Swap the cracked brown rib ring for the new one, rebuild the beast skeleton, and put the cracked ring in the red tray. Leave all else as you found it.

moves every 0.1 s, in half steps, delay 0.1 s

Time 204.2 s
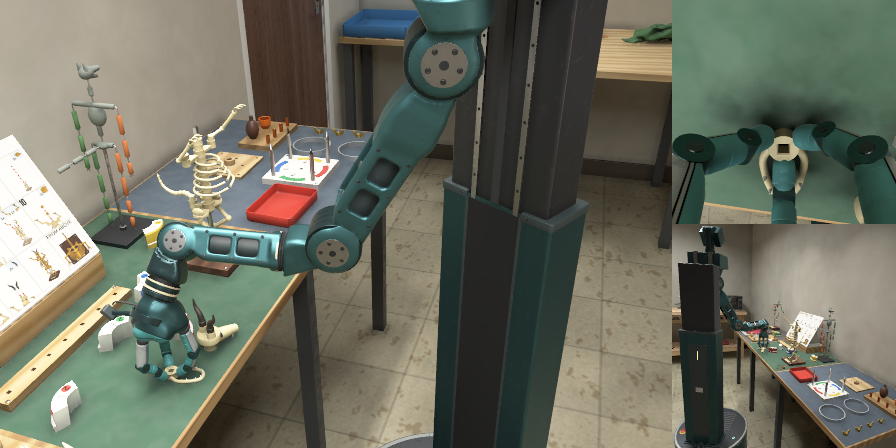C530 R416699470500600500561500579018t500483651i514508652m484509652e492639478

hold
hold
R500486500
R499468502
R494442516500502500500
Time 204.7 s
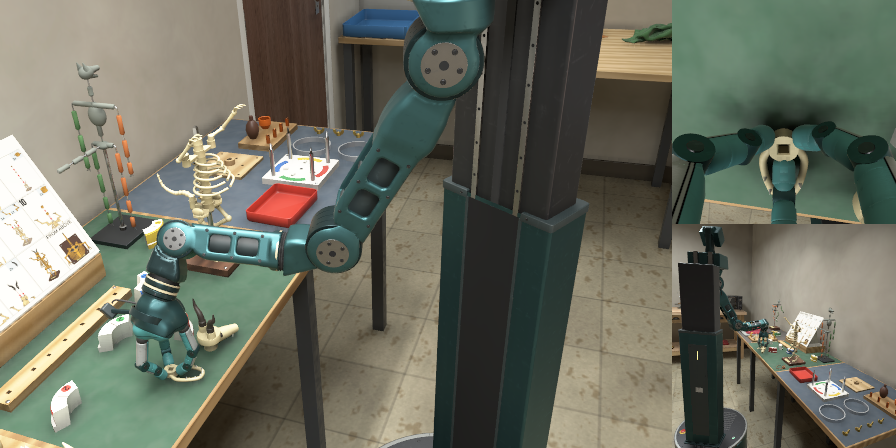C530 R416694471500600500561501579018t500483651i514508652m484509652e492639478

R488420532500504500500
R482410550500504500500
R479410561499504498500
R476412571499506498500
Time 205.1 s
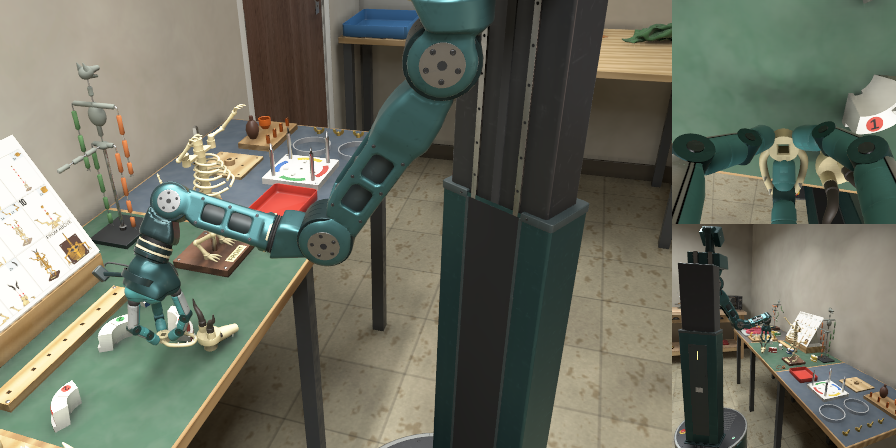C530 R412678480499600500563501577018t500483651i514508652m484509652e487635483

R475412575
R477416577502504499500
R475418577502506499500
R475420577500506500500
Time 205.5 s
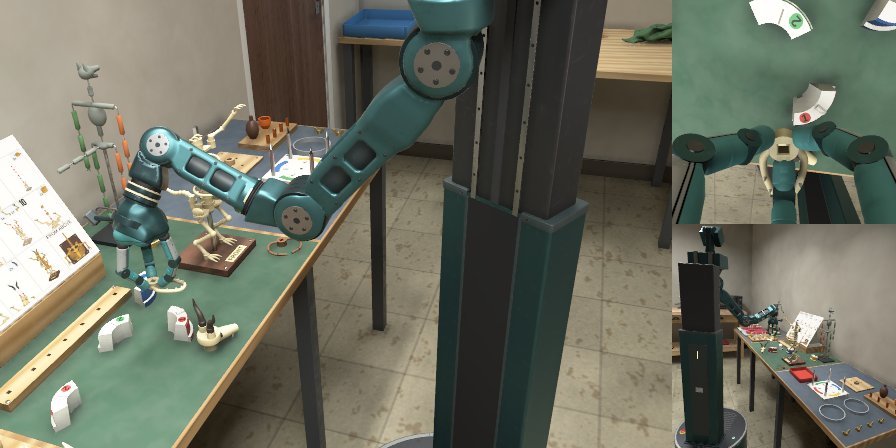C530 R407660496500600500566500575018t500483651i514508652m484509652e478627491

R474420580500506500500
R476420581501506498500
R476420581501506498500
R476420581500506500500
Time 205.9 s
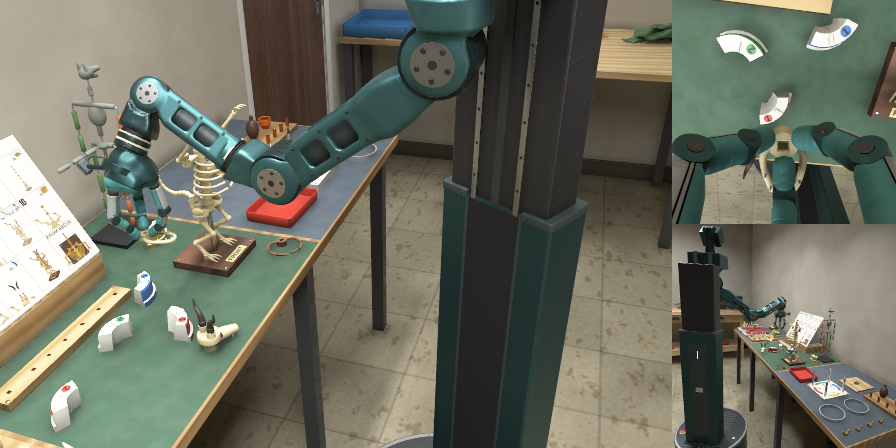C530 R402643513501600500569500572000t500491648i506503647m493504647e469613502

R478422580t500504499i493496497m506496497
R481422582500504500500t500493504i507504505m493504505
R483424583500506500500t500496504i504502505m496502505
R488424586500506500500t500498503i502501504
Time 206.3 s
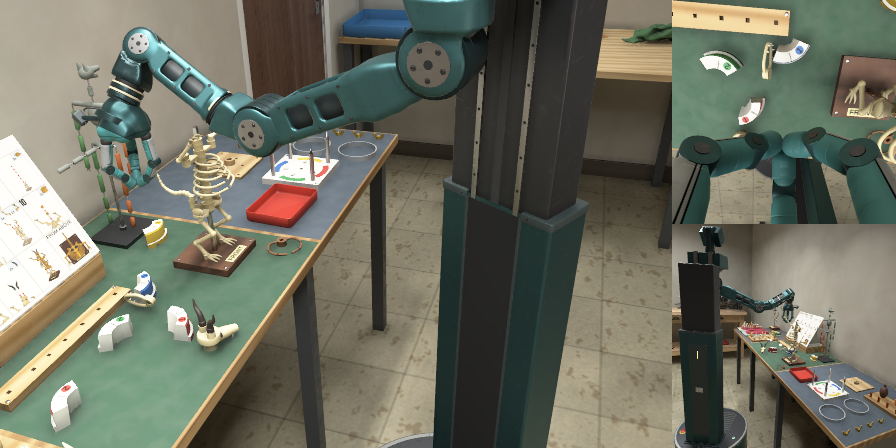C530 R397625532501600499572500569009t500487651i510506652m489506652e463595513

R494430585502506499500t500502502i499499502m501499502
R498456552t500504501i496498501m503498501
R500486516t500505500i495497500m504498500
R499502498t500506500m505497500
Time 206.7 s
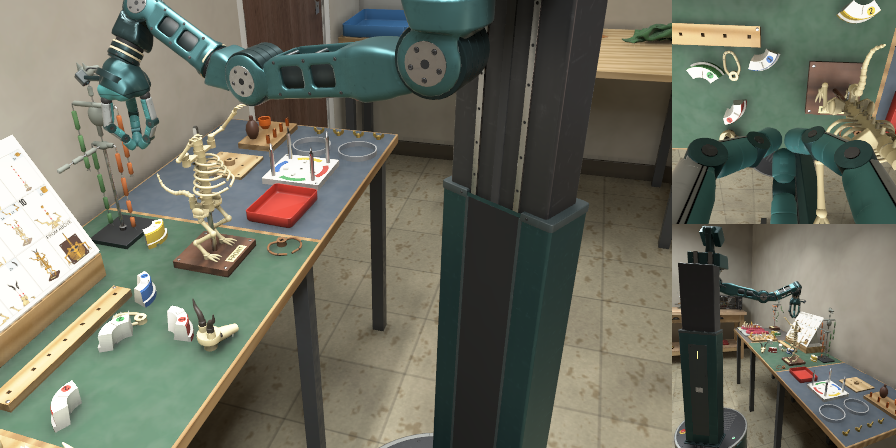C530 R397618542501600500574500567002t500490653i507504653m491505653e462581520

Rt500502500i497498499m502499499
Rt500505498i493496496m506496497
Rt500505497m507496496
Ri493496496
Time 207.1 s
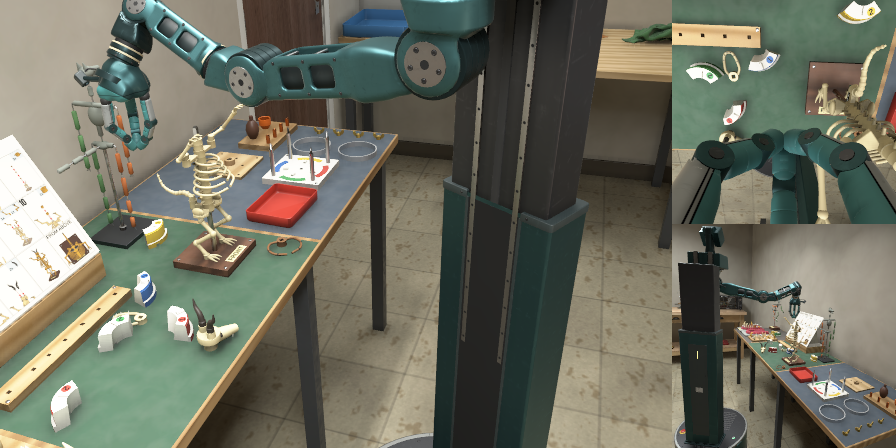C530 R397618541501600500574499567000t500492653i506504653m493504653e462581520

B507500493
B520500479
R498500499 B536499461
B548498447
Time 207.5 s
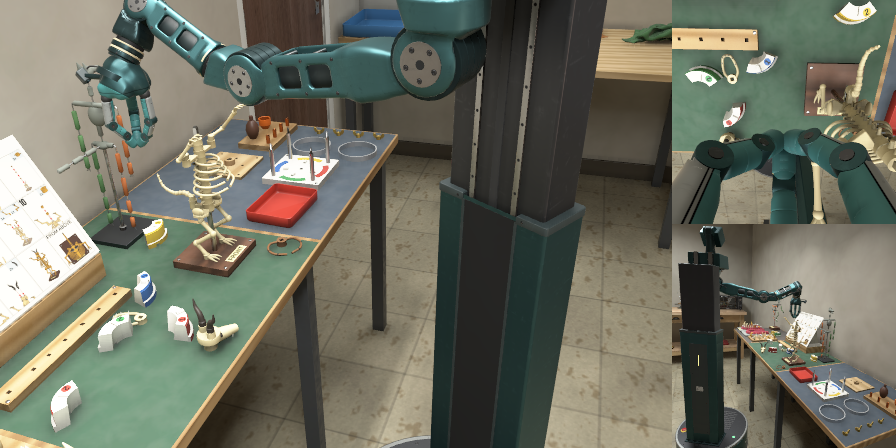C530 R395617547500600500579500562000t500492653i506504653m493504653e458581519

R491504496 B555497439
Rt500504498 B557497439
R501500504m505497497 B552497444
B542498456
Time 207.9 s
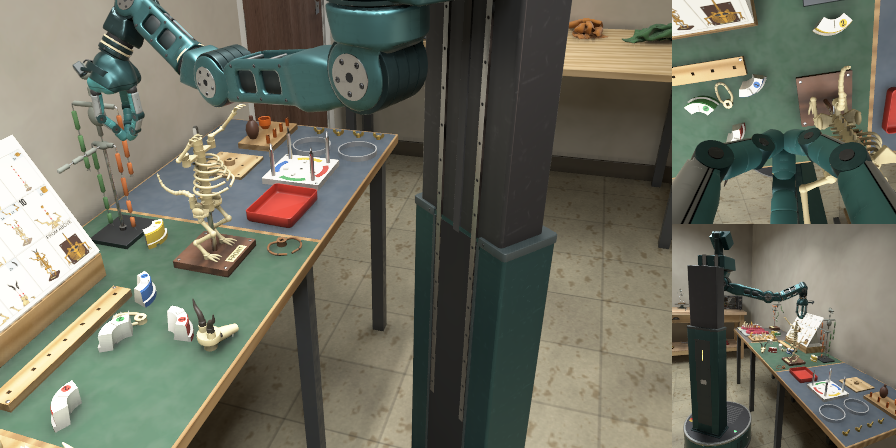C530 R387618558501600500588499548000t500492653i506504653m493504653e446581521

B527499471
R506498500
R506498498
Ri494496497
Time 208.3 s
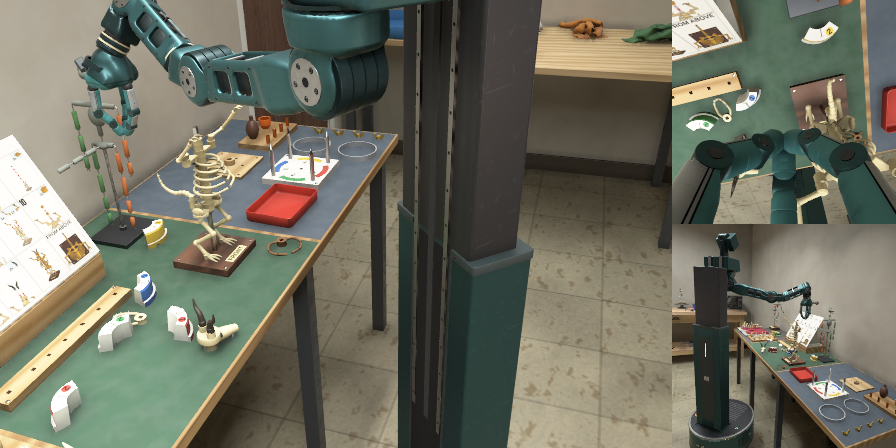C530 R386618561501600500590499545000t500492653i506504653m493504653e443581522

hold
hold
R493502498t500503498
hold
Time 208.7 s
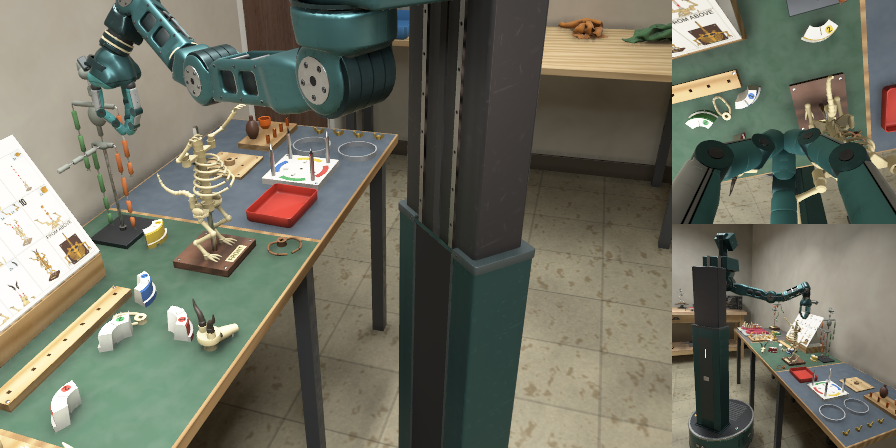C530 R386618560501600500589499545000t500492653i506504654m493504653e443581522

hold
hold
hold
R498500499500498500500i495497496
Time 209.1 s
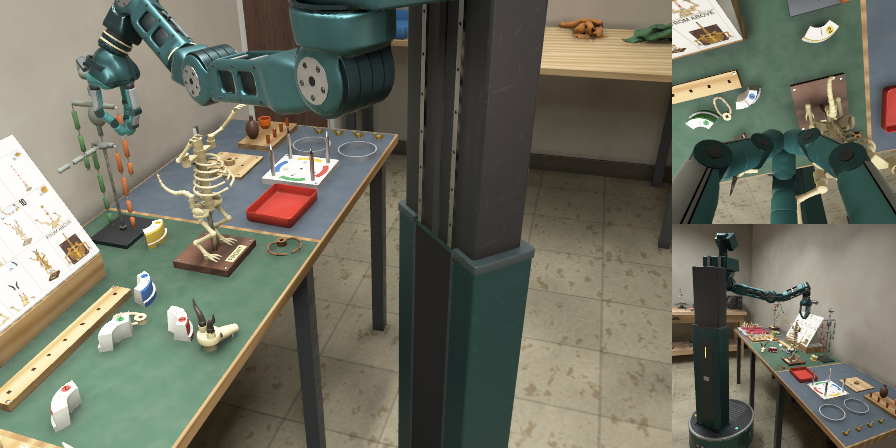C530 R386618561501600500589499545000t500492653i506504654m493504653e443581522

R493500496500492500500t500501498i497498497m502499498
R487498489501482502500t500492499i506504499m494503499
R478494479503464505500t500484500i515509500m486508500
R469492469505448509500t500483501i517510501m485509501
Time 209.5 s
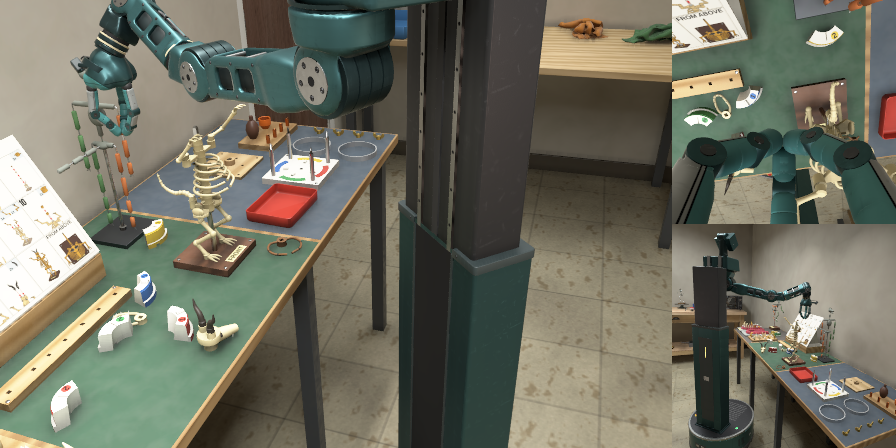C530 R383617558498600501579500561020t500480652i515509652m485509652e441578521

R463496462509438510500i512507501m489506501
R461500457512434513500t500496500i505503500m495503500
R461508455516432514500
R459514457518432514500
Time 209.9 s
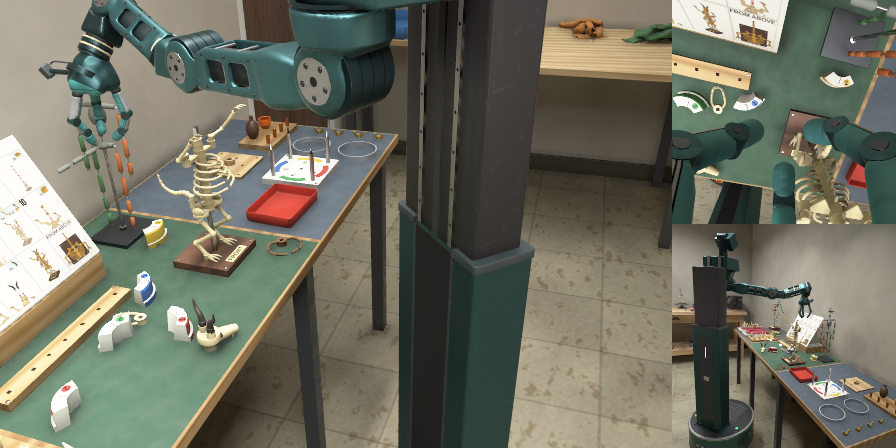C530 R374618549487599508542498591036t500473652i523513653m477513652e437575518

R460522461520432513500t500501500
R462528465522432513500
R463538471523434510500
R466542472525434508500
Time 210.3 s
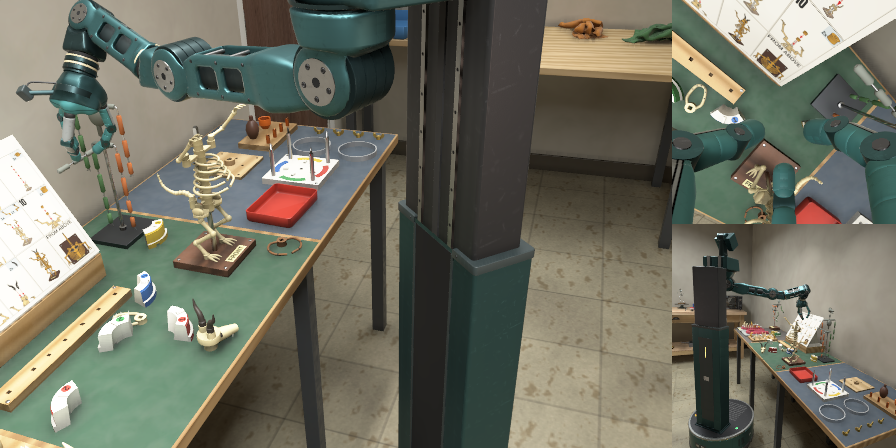C530 R366625542474595514496484599036t500474652i523513653m477513652e432576512

R472546474526434505500
R479548477528434503500
R486550477529434499500
R492550477528434495500
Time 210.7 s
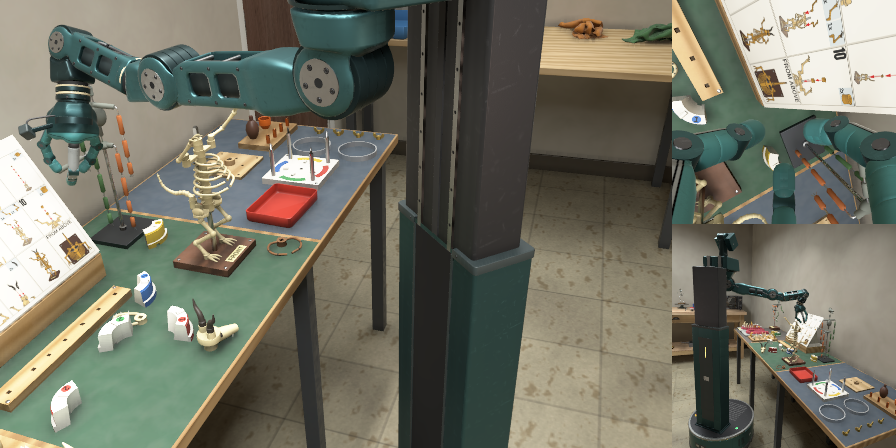C530 R362633538465592518457468584036t500474652i523513653m477513652e429579506

R498552478527434491500
R504554478525434487500
R510554477524434483500
R516554475521434480500
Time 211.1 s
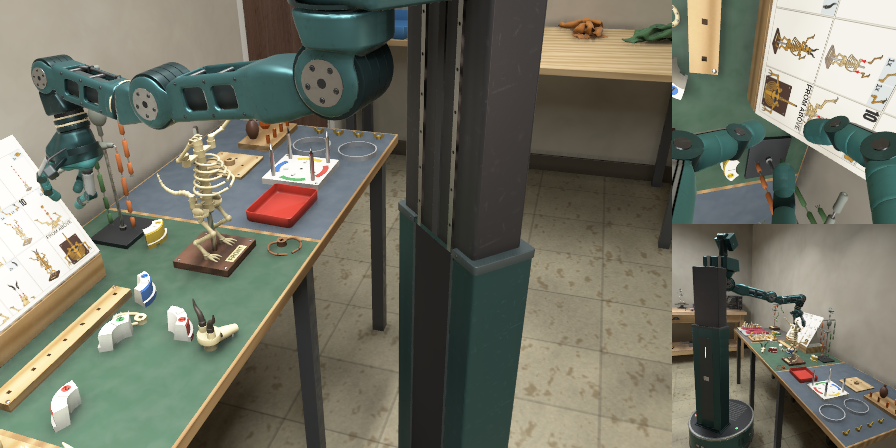C530 R362645534465592518421461547036t500474652i523513653m477513652e426584500

R523554471517434477500
R527554468514436474500
R532556466511436472500
R535560462509436471500
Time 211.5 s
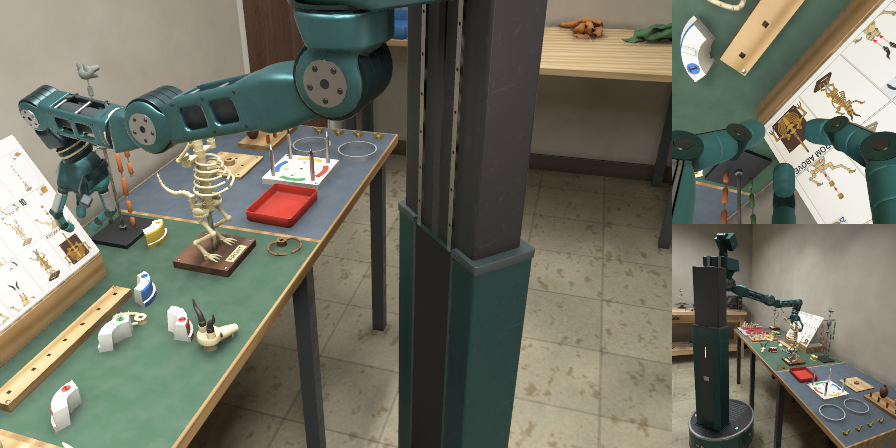C530 R369658526477597512403477495036t500474652i523513653m477513652e425592493

R541562460504436470500
R542564458500436469500
R549570458496436470500
R555574458495436474500
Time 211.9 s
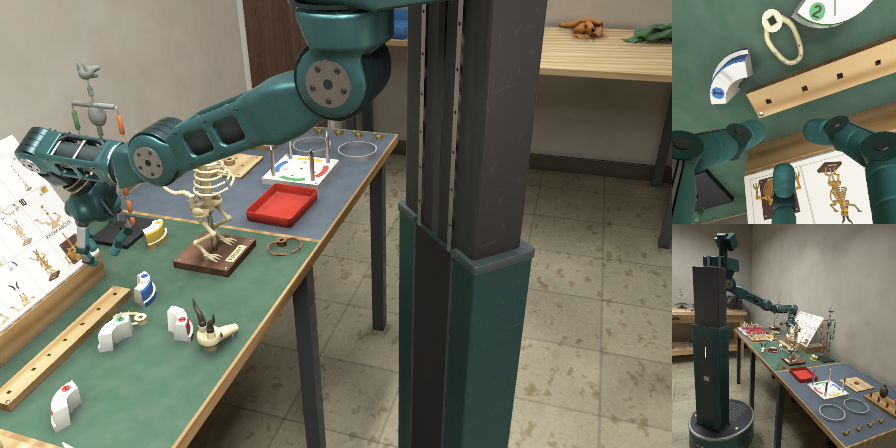C530 R377670518492600505410495456036t500474652i523513653m477513652e428604485

R560572461495440483500
R562564467495448491500
R550546478495462495500
R532530487498476499500
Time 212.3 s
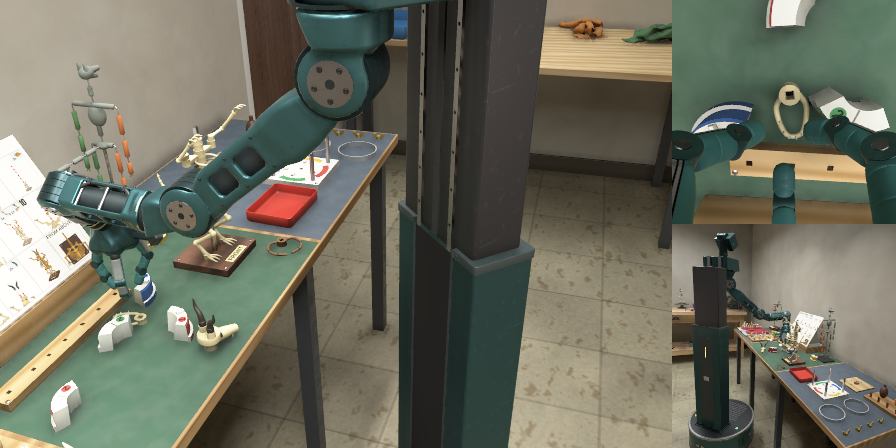C530 R390684511500600500434500425036t500474652i523513653m477513652e441623478

R512514497
R504506499500498500500
hold
hold
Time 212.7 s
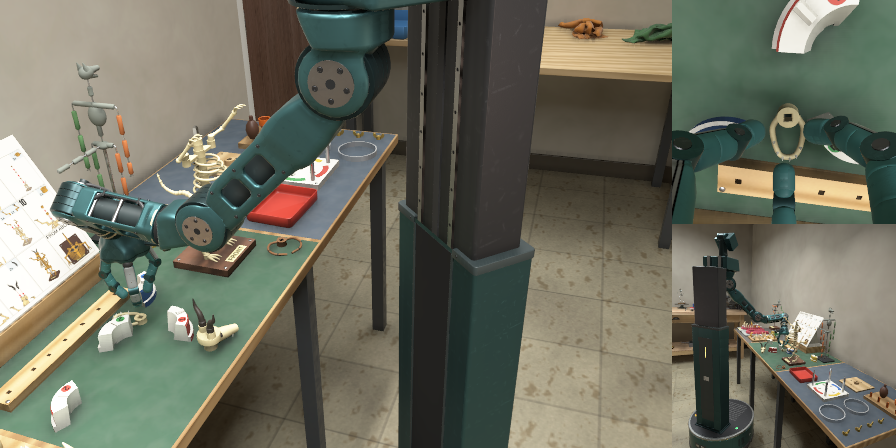C530 R391685511500600500436500423036t500474652i523513653m477513652e443626477

R499512496
R498526494
R498544494
R499554496498498501500
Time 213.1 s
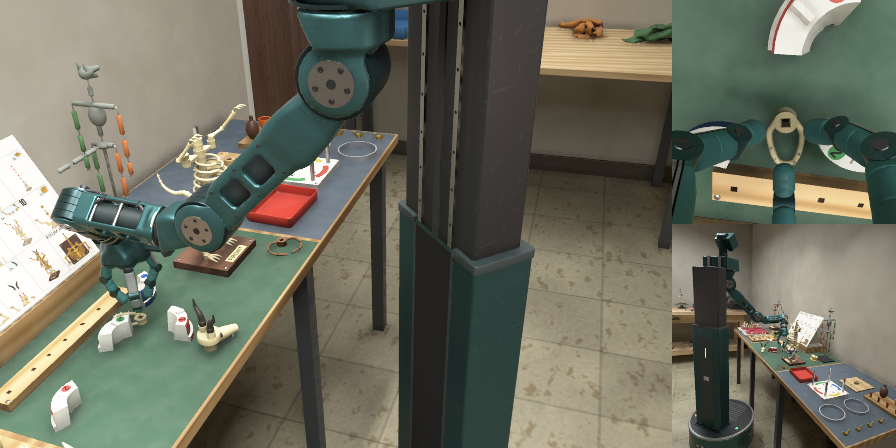C530 R391690510500600500436500423036t500474652i523513653m477513652e442625477

R501552498
R500536500500500500500
R500518500
hold
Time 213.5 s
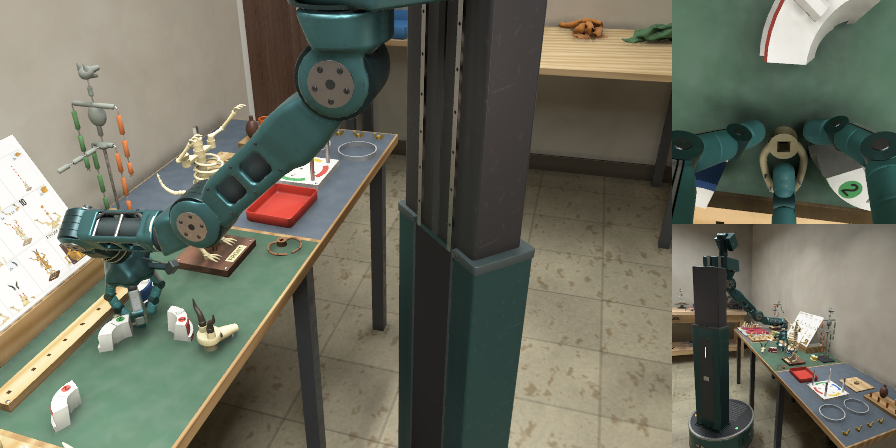C530 R391699510500600500436500423036t500474652i523513653m477513652e441624477

hold
Rt500502500i497498500m502499500
Rt500505500i495497500m504498500
Rm504498500
Rt500505500i495497500m504498500
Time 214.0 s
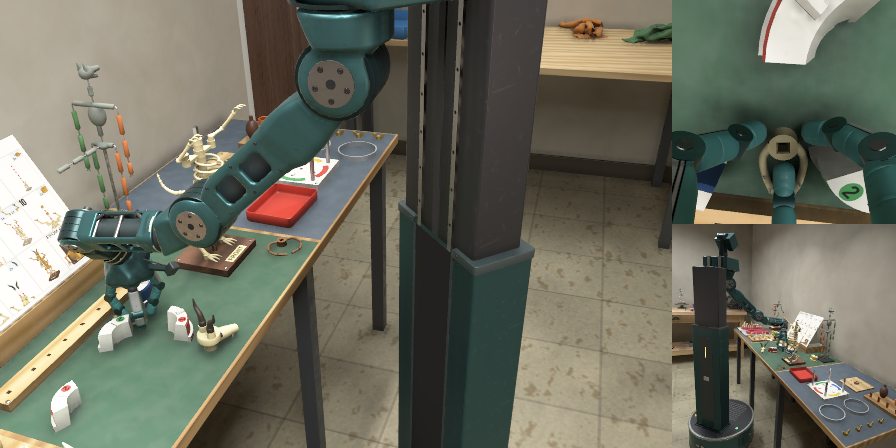C530 R391699510500600500436500423028t500478652i519511653m480511652e441624477

Rt500505500i495497500m504498500
Rt500505500i495497500m504498500
Rt500505500i495497499m504497500
Rt500503498i495497497m504498498
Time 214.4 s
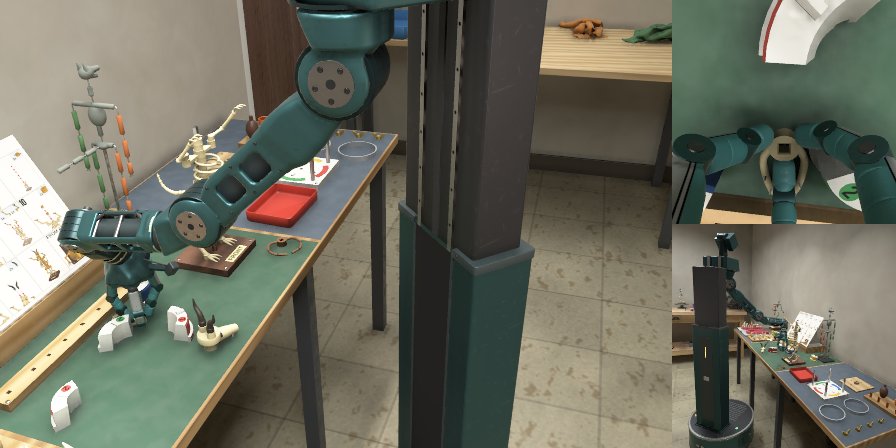C530 R391699510500600500436500423020t500482653i516509654m483510653e441624477

Rt500507496i489494494m510494495
R500502500t500512494i483490490m516491491
Rt500513494i483490490m516491491
Rt500512494
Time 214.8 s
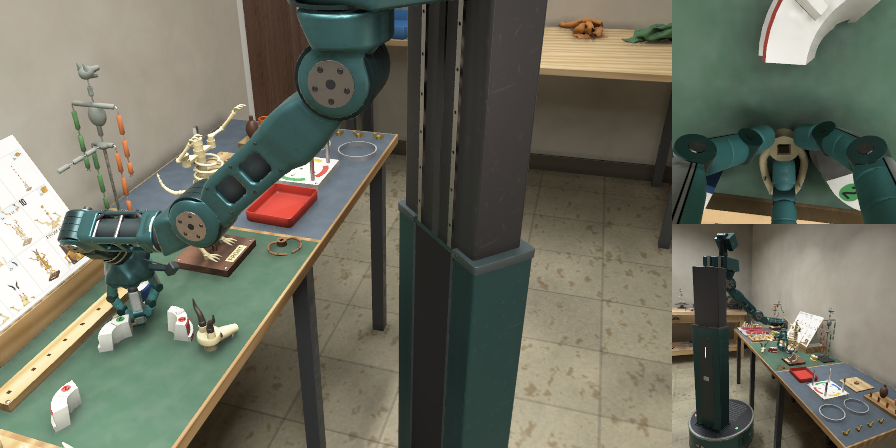C530 R391699510500600500436500423018t500483652i514508652m484509652e441624477

hold
hold
R500484500
R501466502
R505440505501506502500
